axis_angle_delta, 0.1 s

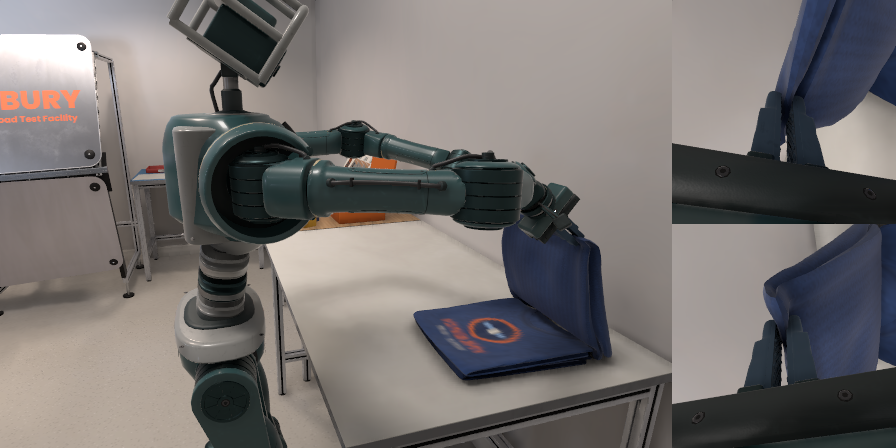R 694 -185 299, 79 -1 -61, -61 3 -79, 7. L 707 19 301, 80 -2 -60, -60 2 -80, 7. Base. Camera -27 -855 581, 28 92 -28, 96 -29 -1

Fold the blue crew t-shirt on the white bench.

right position: -1.8 -0.1 -1.0; rotation: -0.02 1.00 -0.10 2.8; gripper: 0.4
left position: -1.9 0.1 -1.0; rotation: 0.11 0.99 -0.02 3.0; gripper: 0.6
base: 0.0 0.0 0.0
